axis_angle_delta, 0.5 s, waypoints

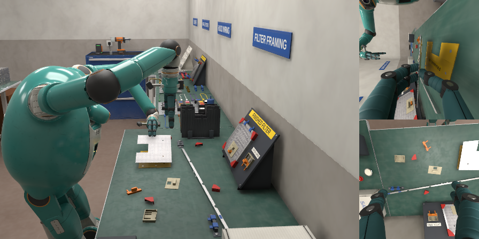R 448 -236 322, 0 0 -100, 0 100 0, 126, tips 0 -75 146, 12 74 147, -12 74 147. L 371 232 82, 0 -98 -20, -1 19 -98, 0, tips 0 6 145, 12 -7 146, -12 -7 146. Base. Camera 410 -1377 676, 6 95 -30, 100 -6 0

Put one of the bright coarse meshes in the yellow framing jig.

right position: 0.0 0.0 0.0
left position: 0.0 -0.5 -1.9; rotation: -0.58 -0.68 0.45 1.3; thumb: 0.0 -1.4 -0.8; index: 0.0 1.1 -0.5; middle: 0.0 1.1 -0.5
base: 0.0 0.0 0.0
